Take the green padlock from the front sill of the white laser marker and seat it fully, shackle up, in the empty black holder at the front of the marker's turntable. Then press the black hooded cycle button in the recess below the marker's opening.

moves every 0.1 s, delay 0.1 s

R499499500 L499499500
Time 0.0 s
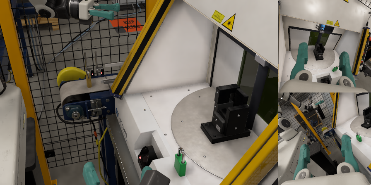C534 R488591332488507599597521510072e422602252 L480575467599507487488494401072e409511427

L502505494500499500500
L506513484499497501500
L512523474499495503500
L517530468498493504460
L523536468498492504460
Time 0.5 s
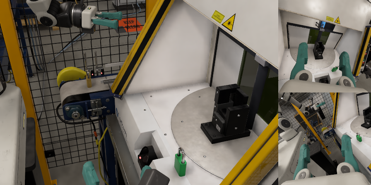C534 R488591332488507599597521510072e422602252 L484581460599509492493493400067e410511426

R500500500 L527540473498492504460
L529540476499493504481
L528538477499493504500e531518517
L525536474498493504500e547517498
L522535468498493503500e561517478
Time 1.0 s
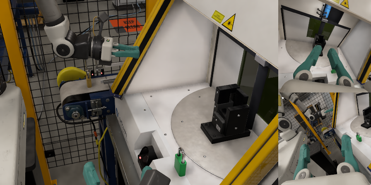C534 R489591332488507599597521510072e422602252 L497600447599515504505490401014e421517434

L519534462499493503500e564519463
L516533457499493503500e557520458
L510531454499492504500e547520455
L504529452499492504500e538519454
L500528452499491504500e530520454
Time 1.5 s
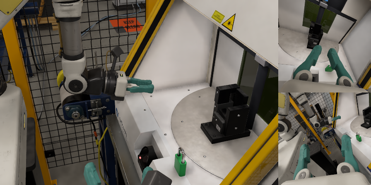C534 R489591331488507599597521510072e422602252 L505617427597521514517488402014e448527419

L502529453498491504500e525523455
L506532456498491504500e522526457
L513536461498491504500e519529459
L517539467498492503500e517533462
L517537473498493503500e513532467
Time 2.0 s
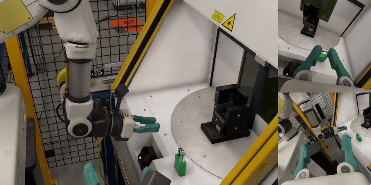C534 R489591331488507599597521510072e422602252 L509634406592528527532488406014e461539398

L515532481e509529472
L513526489499498501500e505524477
L510519495e503519483
L505509498e501510490
L501502500
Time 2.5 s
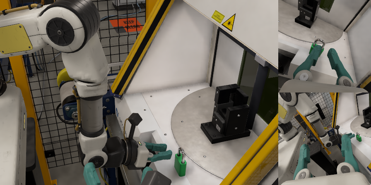C534 R489591331488507599597521510072e422602252 L516647399590530532537487408014e465553384

hold
hold
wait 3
L499498501
L498498502
hold
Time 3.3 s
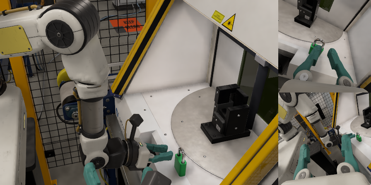C534 R489591331488507599597521510072e422602252 L516647398590530532537487408014e465553384

hold
hold
L504507501e501509494
L508515502e501517486
L512519503e501521484
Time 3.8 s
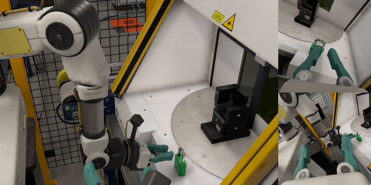C534 R489591331488507599597521510072e422602252 L517649399590530532537487408014e465554383

L512516504e500519486
L512511504e499515488
L511507504e499509492
L510503504e499506494
L509501504e499505495
